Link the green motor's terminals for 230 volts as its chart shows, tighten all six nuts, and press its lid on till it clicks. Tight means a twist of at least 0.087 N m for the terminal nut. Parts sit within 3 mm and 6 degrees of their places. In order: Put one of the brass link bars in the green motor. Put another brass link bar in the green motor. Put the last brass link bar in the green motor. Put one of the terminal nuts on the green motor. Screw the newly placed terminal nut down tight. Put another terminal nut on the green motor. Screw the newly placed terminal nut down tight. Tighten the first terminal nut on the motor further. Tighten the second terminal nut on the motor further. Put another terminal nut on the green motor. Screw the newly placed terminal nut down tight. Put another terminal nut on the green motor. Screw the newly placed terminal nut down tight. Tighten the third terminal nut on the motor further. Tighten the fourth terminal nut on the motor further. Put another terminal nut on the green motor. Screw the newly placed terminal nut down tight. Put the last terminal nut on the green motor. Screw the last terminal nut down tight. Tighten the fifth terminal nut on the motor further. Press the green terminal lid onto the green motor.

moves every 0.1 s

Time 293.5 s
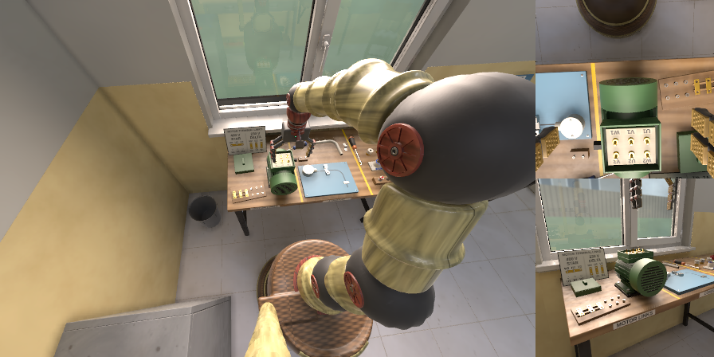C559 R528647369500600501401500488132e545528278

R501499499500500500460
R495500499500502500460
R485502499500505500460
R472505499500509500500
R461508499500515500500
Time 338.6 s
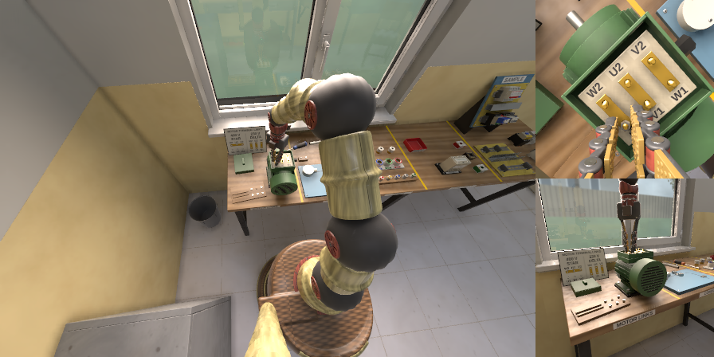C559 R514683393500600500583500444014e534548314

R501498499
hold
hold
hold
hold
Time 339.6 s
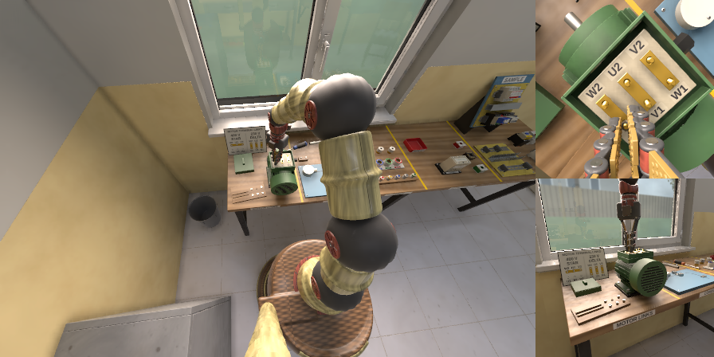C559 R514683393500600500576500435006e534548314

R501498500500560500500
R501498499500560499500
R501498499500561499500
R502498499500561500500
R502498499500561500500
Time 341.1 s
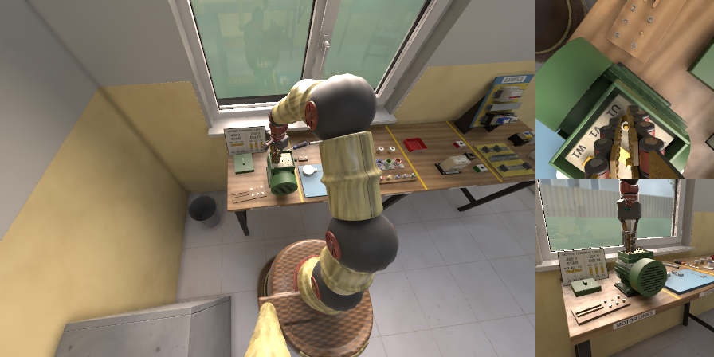C559 R514683393500600500433500574006e535548314

R501498499500561500500
R500498499501561499500
R500498499501561499500
R500498500500561499500
R501498500500561500500
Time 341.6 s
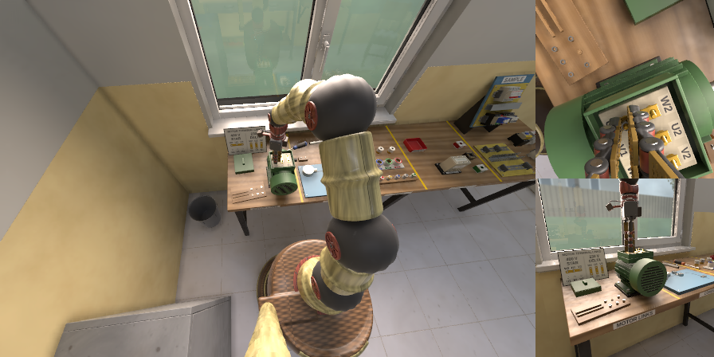C559 R514683393500600500535500594006e534548314

R501497500500561500500
R501497500501557499510
R501496499500536499508
R501496499500514500500
hold
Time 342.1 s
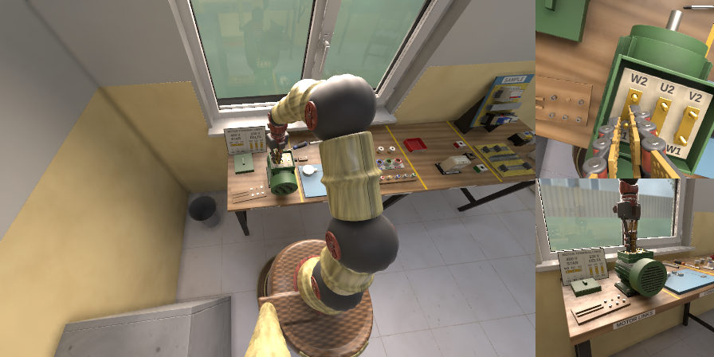C559 R514683393500600500590500544011e534548313

hold
hold
R501499499500496500500
R501498499500476500500
R502496499501454500500
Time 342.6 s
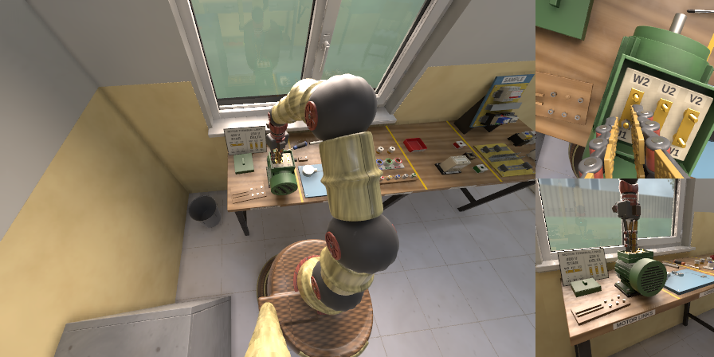C559 R514683393500600500587500549014e534548314

R502496499501442501500
R502496498500439501500
R502497499500439500500
R502498500500439500500
R501499499500439500500
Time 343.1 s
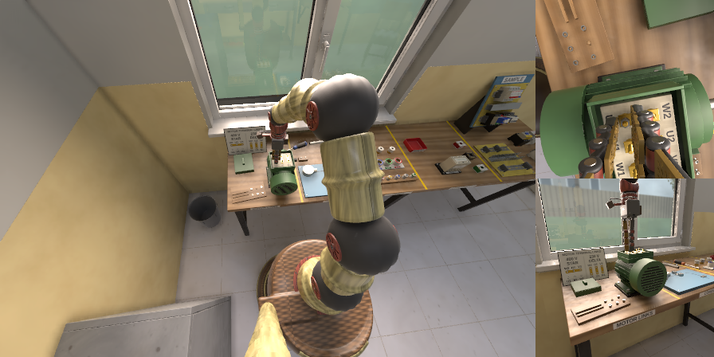C559 R514682393500600500492500600014e535547313

R501499499500439501500
R502498499500439501500
R502498500500439501500
R502498500500439500500
R501499500500439500500
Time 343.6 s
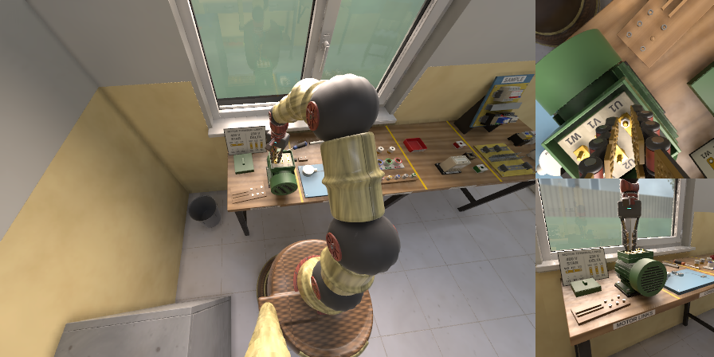C559 R514682393500600500408500538014e535548313

R501499499500439500500
R501498499500440501500
R501498499500440501500
R501498500500439501500
R500499500500439500500
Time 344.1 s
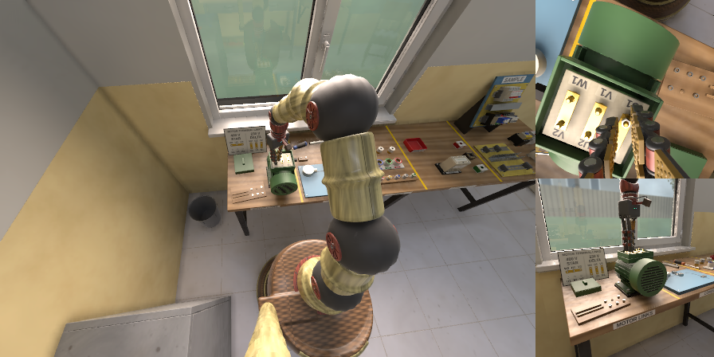C559 R514682393500600500423500436014e535548313

R500499499500439500500
R500499499500439501500
R501500499500439501500
R501501499501439501500
R501501498501439501500
